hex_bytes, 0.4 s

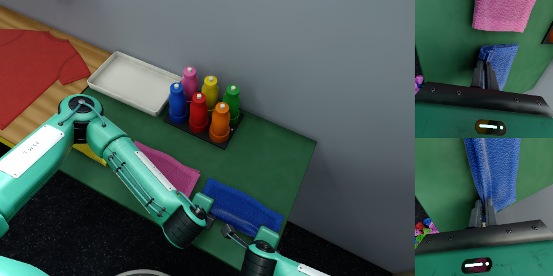R 174 812 167, 21 87 44, 41 -49 77, 7. L 23 812 251, 24 86 44, 41 -50 76, 4. Base. Camera 841, 3 86 51, 100 -4 0

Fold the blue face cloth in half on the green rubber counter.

8037F880580C803802BD77FF7F38038067E77F4BDC800800800
